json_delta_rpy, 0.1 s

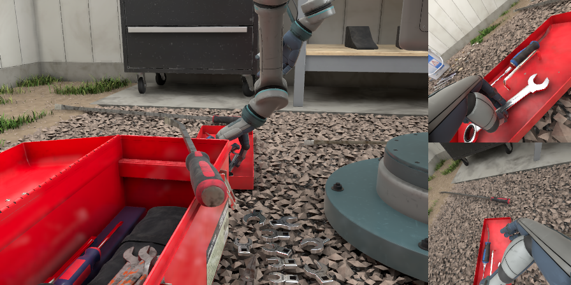R 580 -148 253, 46 71 -54, 40 -71 -59, 93, tips 15 -10 122, 21 103 119, 4 105 123, -13 105 119, -28 101 98. L 542 39 20, 2 -7 -100, -91 -41 2, 10, tips 15 -34 122, 23 -60 122, 6 -59 124, -8 -29 64, -17 -31 56. Camera -96 908 391, 60 -75 -28, -78 -63 -1

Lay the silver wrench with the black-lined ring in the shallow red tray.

{"left": {"position": {"x": 0.0, "y": 0.0, "z": -0.6}, "grip": 0.00, "thumb": {"thumb_x": -1.4, "thumb_y": 8.4, "thumb_z": 3.2}, "index": {"index_x": 0.2, "index_y": -4.2, "index_z": 0.6}, "middle": {"middle_x": -0.2, "middle_y": -4.3, "middle_z": 1.6}}}
